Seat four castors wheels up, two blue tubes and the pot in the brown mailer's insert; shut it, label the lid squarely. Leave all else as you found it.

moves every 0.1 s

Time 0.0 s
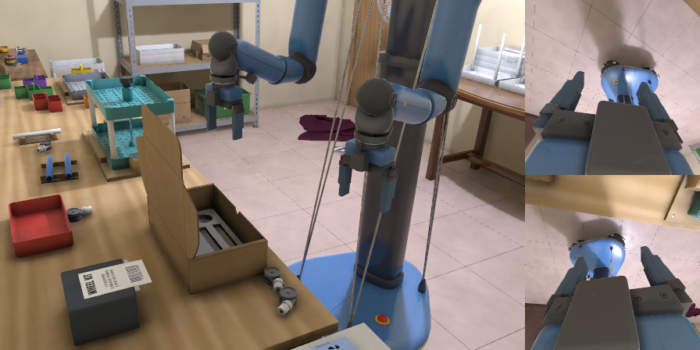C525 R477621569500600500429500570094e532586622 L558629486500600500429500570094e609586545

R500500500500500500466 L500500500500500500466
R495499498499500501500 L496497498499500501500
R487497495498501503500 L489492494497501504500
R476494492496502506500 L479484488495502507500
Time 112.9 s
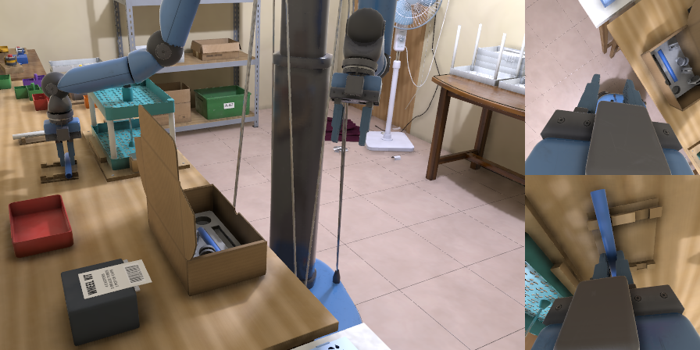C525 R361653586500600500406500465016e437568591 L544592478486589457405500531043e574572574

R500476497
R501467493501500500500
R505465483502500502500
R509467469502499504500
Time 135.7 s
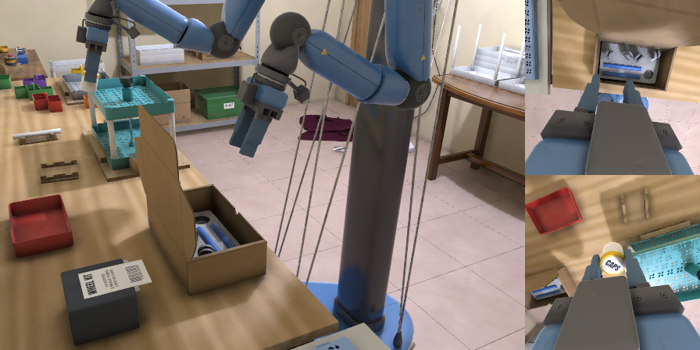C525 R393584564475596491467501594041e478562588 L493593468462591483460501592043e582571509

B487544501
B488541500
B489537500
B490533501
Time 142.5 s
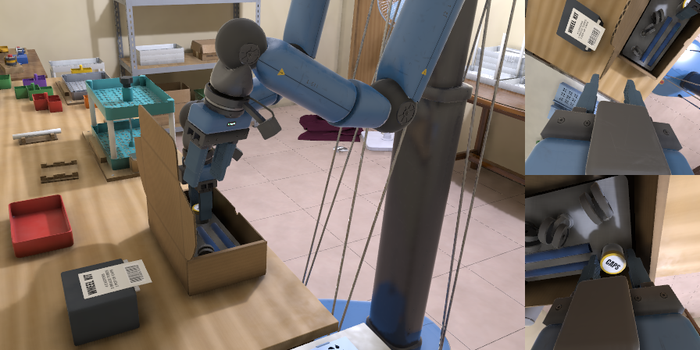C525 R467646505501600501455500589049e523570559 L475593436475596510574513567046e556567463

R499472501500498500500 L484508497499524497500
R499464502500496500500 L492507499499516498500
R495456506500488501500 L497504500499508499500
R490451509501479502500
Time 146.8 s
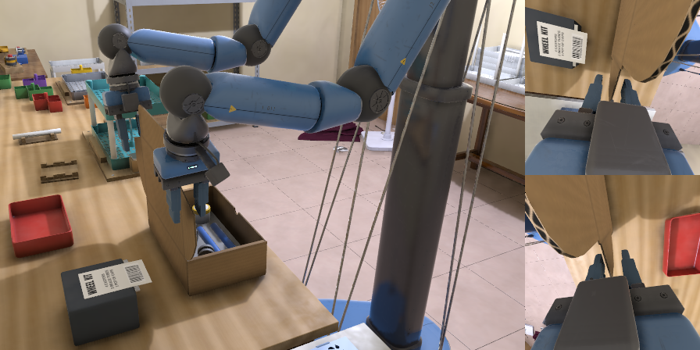C525 R431609511513598483411504455032e495558555 L470609435494598521589496545032e544561458

R501499500500500500497
L500499500500500500497
R500500500500500500497
L501499500500500500497
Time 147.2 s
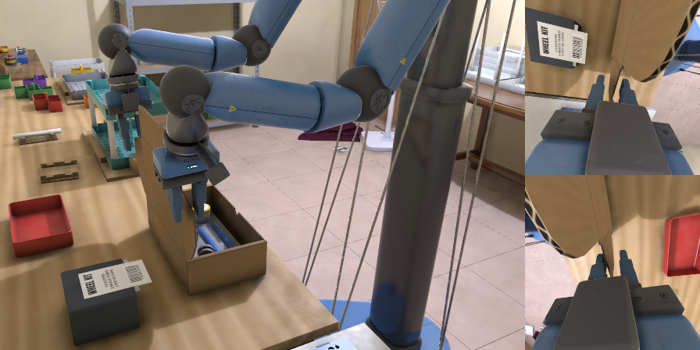C525 R431609511513598483411504455026e496558555 L469609435494598521589496545029e544561458

R500499501500500500497
L500500500500500500497
R501500500500500500497
L500500500500500500497
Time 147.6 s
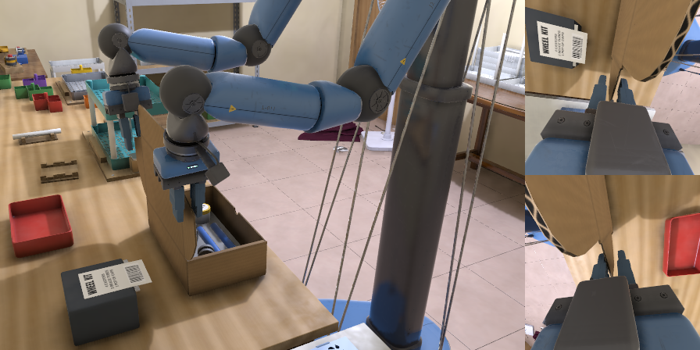C525 R431609511513598483411504455020e496559555 L470609435494598521589496545023e544561458

R500500500500500500497
L500500500500500500497
R500500500500500500497
L500499500500500500497
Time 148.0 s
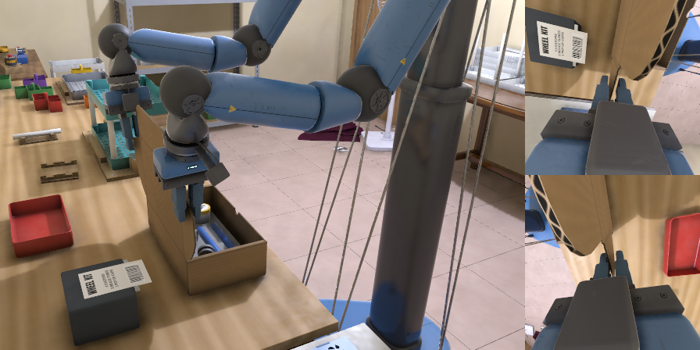C525 R431609511513598483411505455014e496559555 L470609435494598521589496545014e544561458

R500500500500500500497
L500500500500500500497
R500499500500500500497
L501500500500500500497
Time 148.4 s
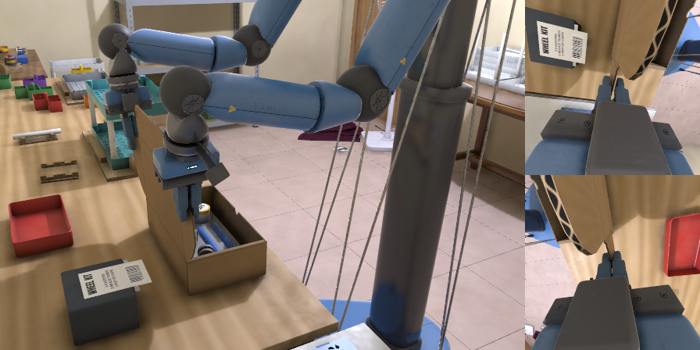C525 R431609511514598484411505455007e496558555 L469609435494598521589496545007e544561458

R500499500500500500497
L500499501500500500497
hold
L500499500
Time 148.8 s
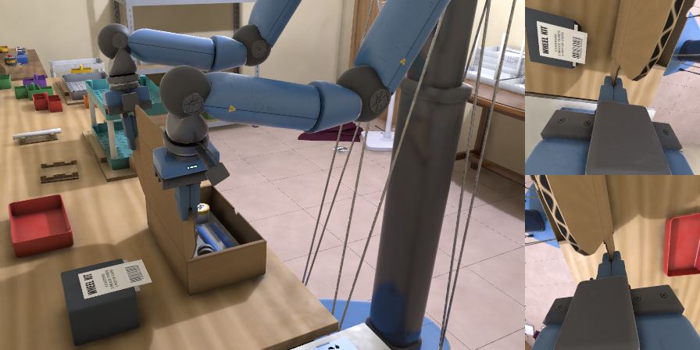C525 R431609511514598484411505455006e495558555 L470609435494598521589496545006e544561458

R501500500500503501500 L501499501500497500507
R503500501500507501507 L503499502499493501500
R507499502500513502500 L506499504499486502500
R510499503499520503500 L508500506499479502500
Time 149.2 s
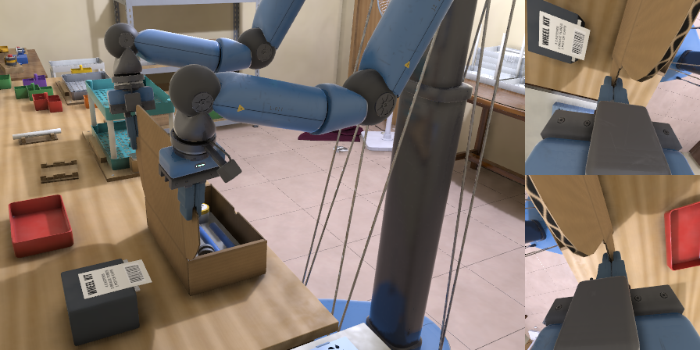C525 R433609512508598482405502469006e499561556 L471609436490598518581498558006e548563460

R512500503499525503500 L509500508498475502500
R512500502499527502500 L508500509498473501500
R511500500500528500500 L506500509500472501500
R510500498500529500500 L505500509500472500500
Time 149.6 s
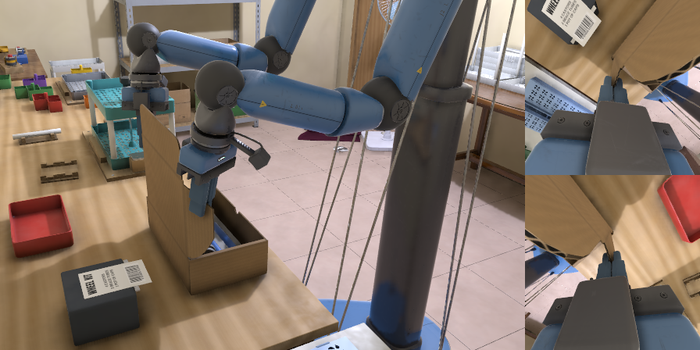C525 R437609513498598480400500509006e508566560 L475609439482598510551500586006e556567465

R510500497500528500500 L504500510500472500500
R511500496499528500500 L503500511500472501500
R511500495498528501500 L503500512500472502500
R511501495498528502500 L502501512500472502500
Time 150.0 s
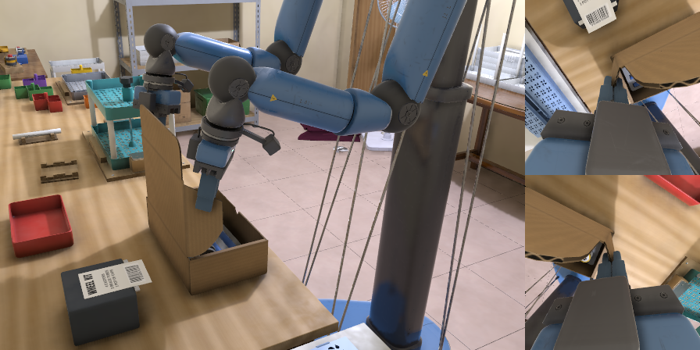C525 R441609512488598481414499550006e515568562 L476609443478598501511501599006e562569469

R511501495498528502500 L502501512500472502500
R510501494498528501500 L501501512500472503500
R511502494496527503500 L502502512500473505500
R513504495494526506500 L504504513499474509500
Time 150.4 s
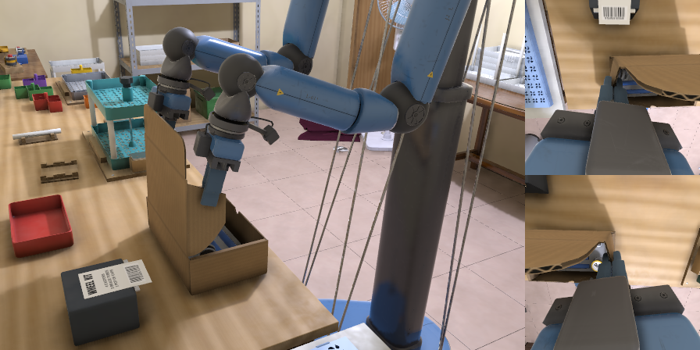C525 R446610510476596484442499581006e522570564 L477609448473596491469501595006e567571473

R516508498492523510500 L508507515497477513500
R518511501489519514500 L511511515495481516500
R519514503488513516500 L514514513493487519500
R517517505488507518500 L514517511492492520500
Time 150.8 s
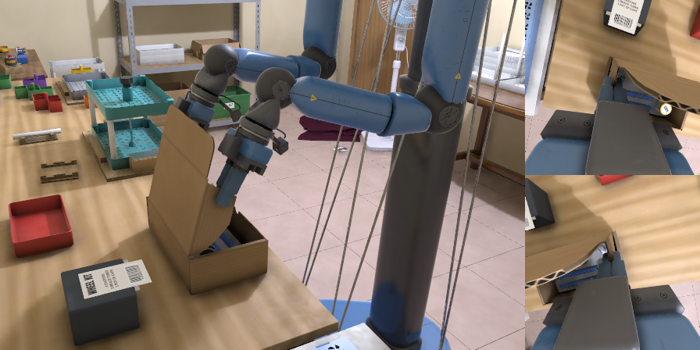C525 R454613511452585478464503593006e538573574 L483613453454585474446497584006e585573478

R514518506489503519500 L513519509492496520500
R513520506490501519500 L512520507491499520500
R511521505490500519500 L511521505490501519500
R509521505491499519507 L509521504489502518500
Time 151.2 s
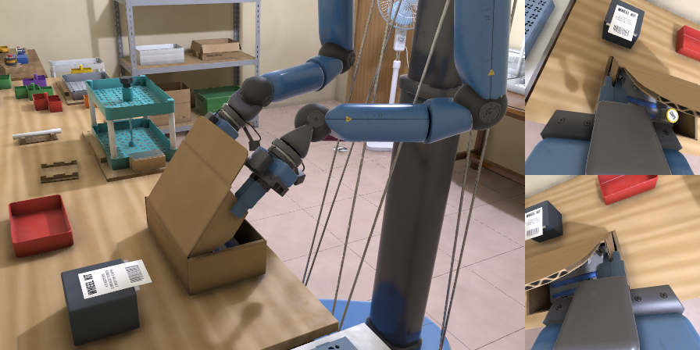C525 R459621514429562468464507593004e553571590 L488620456432562462446493584004e605571478

R507520505493498517500 L508520504490502516507
R505517504495498513507 L506517503492502512500
R503514503496499511500 L504515502494501509500
R503513502497499510507 L504513501494501508500
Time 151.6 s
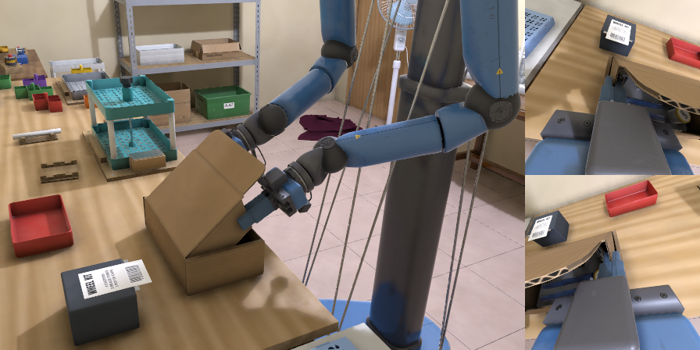C525 R461626515419545462460506591003e556570595 L491626457421545458450493586004e610570476

R504512502497499509500 L504513501494501508500
R503512502497499509500 L504512501495501508507
R503510501497499507500 L503510501496501506500
L502505501498501503500
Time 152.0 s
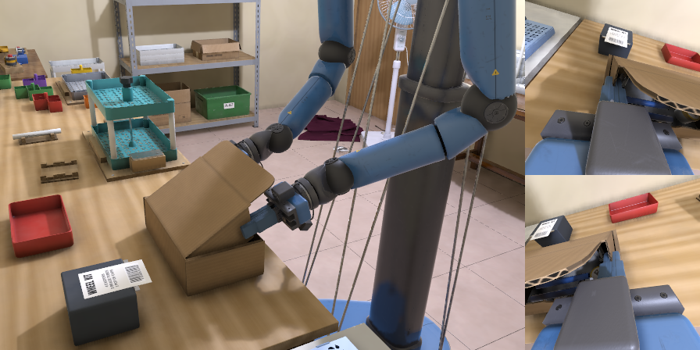C525 R463631516414530458457504590003e554570594 L492631458416531456452495588003e609570475

R501502500500500500500
L500501500
hold
R500500500
